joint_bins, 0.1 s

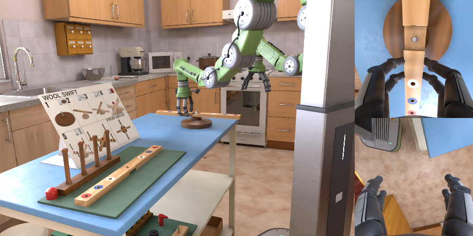R joints 11 -25 84 60 108 164 82, 454 -264 978, 1 3 -100, 97 23 2, 126, tips 18 -74 147, 18 74 147, -18 74 147, -18 -74 147. L joints -7 30 15 58 140 126 83, 619 116 868, 2 -8 -100, -50 86 -8, 33, tips 18 24 145, 18 -25 145, -18 -25 145, -18 24 145. Torso joints 740. Base. Camera -664 1077 1209, 80 -56 -22, -58 -81 -3

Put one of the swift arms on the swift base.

128 128 128 128 128 128 128 255 128 128 128 128 128 128 128 128 128 128 128 128 128 128 128 128 128 127 128 37 128 128 128 128 128 128 128 128 128 128 128 128 128 128 128 128
